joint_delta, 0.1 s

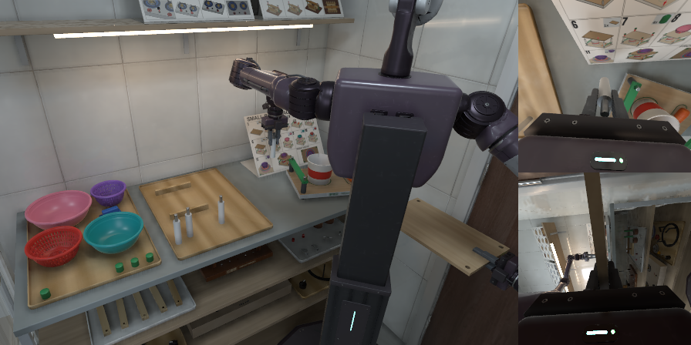R joints -48 46 -15 61 18 90 -56, 150 -387 44, 70 71 0, 0 0 -100, 12. L joints 97 56 -113 77 -74 7 -31, 524 405 191, 0 0 -100, 61 -79 0, 23. Torso joints 857. Base. Camera -909 110 823, 85 21 -48, 26 -97 2

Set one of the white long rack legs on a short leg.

R509492502489497518500488 L529425473487503532560477 B500500500
